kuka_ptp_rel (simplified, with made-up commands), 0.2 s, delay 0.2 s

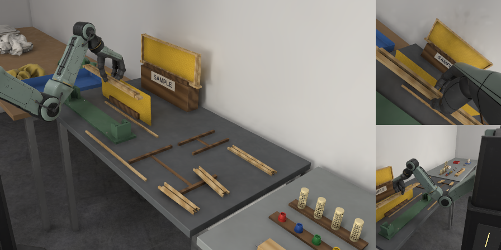R joints -98 40 102 -8 -106 11, 2 650 179, -2 0 -100, 13 99 0, 21, tips 20 34 149, 28 75 150, 6 75 149, -16 74 146. Torso joints 592. Base. Camera 1278 -399 779, -55 70 -46, 77 63 4

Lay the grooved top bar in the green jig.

PTP_REL {A1 -1.67, A2 -6.14, A3 5.05, A4 -1.03, A5 1.34, A6 1.24}
GRIP(6.6)
